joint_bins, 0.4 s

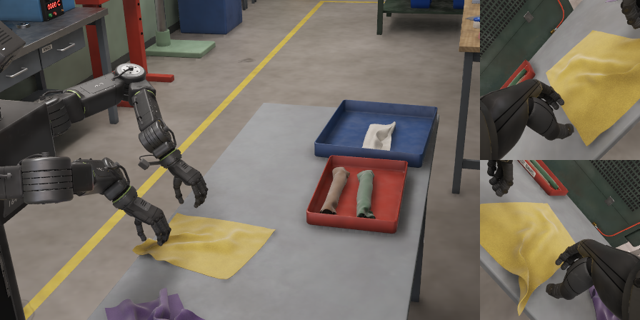R joints 105 10 -114 119 54 -73 110, 430 53 883, 0 0 -100, 99 17 1, 36, tips 12 15 105, 18 64 106, 3 63 105, -11 64 102, -23 66 92. L joints 102 77 -117 133 47 -56 64, 441 259 874, 0 0 -100, -99 13 0, 36, tips 12 -15 104, 17 -64 105, 3 -64 105, -11 -64 102, -23 -65 92. Torso joints 658. Base. Camera 1126 -1219 1757, -30 85 -43, 95 31 -5

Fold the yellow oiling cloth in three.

142 130 131 120 144 131 121 113 128 128 128 128 128 128 128 128 128 128 128 128 128 128 128 140 122 139 119 155 122 113 116 128 128 128 128 128 128 128 128 128 128 128 128 128 128 128 128 128 128 128
